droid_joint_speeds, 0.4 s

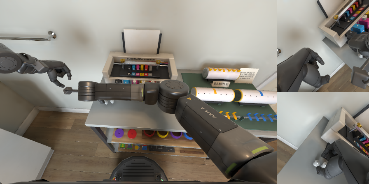R joints 71 -15 -90 73 33 -91 92, 442 195 51, 0 0 -100, 100 -6 0, 18, tips 15 24 124, 15 70 126, 6 43 74, -10 40 66, -21 39 60. L joints 45 74 -31 117 73 -72 21, 442 343 191, 0 -1 -100, -96 27 -1, 21, tips 15 -22 124, 15 -72 126, 7 -44 74, -10 -40 66, -21 -39 59. Torso joints 319. Base. Head 0 50. Camera 79 4 565, 62 0 -78, 0 -100 0

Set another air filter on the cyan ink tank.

[-0.12, 0.00, -0.07, -0.08, -0.09, 0.12, 0.04, 0.81, 0.000, 0.000, 0.000, 0.000, 0.000, 0.000, 0.000, 0.000, 0.000, 0.000, 0.000, 0.000, 0.000, 0.000, 0.000, 0.00, 0.00, 0.00, 0.00, 0.00, 0.00, 0.00, 0.79, 0.000, 0.000, 0.000, 0.000, 0.000, 0.000, 0.000, 0.000, 0.000, 0.000, 0.000, 0.000, 0.000, 0.000, 0.000, 0.000, 0.000, 0.000, 0.000, 0.00, 0.00]
